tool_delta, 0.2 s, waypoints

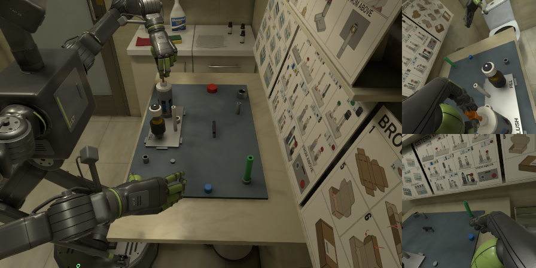R -108 494 398, 1 57 82, 100 1 -2, 96, tips 15 -12 123, 21 106 124, 4 106 125, -13 107 122, -28 104 102. L -141 465 846, 0 100 1, -47 -1 88, 10, tips 15 -32 124, 24 -57 126, 7 -58 125, -10 -42 56, -22 -42 51. Base. Camera 674, 0 67 74, 100 0 0

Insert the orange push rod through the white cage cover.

R500500500t500500500 L500500518500500500490t501490497i499506498m500505498r500500500l501501501 B500500500
